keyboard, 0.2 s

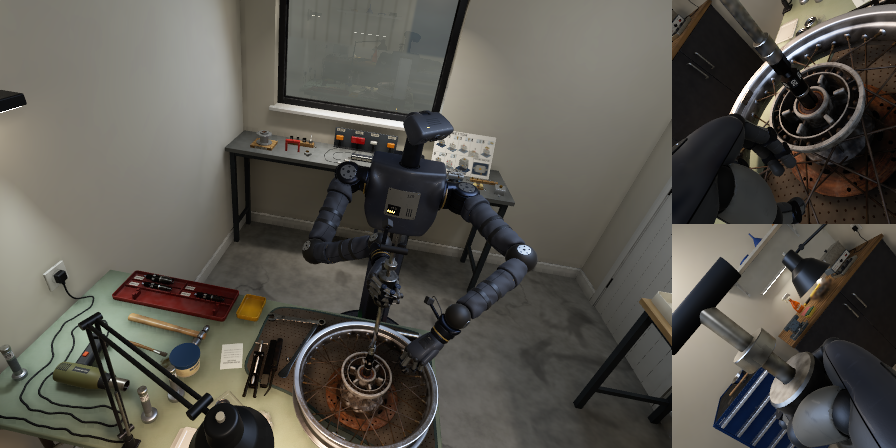R 233 655 709, 58 6 -81, -82 1 -58, 0, tips 16 51 117, 19 56 124, 5 37 118, -12 44 119, -25 63 110. L 341 976 741, -2 100 1, 89 1 46, 28, tips 15 -25 124, 24 -68 125, 7 -68 125, -10 -40 65, -22 -40 58. Base. Camera 1157, 6 54 84, 99 -11 0

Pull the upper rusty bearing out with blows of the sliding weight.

R> r1 L> d14 f1 s14 i1 q13 j4 x1 ring 0 0 1
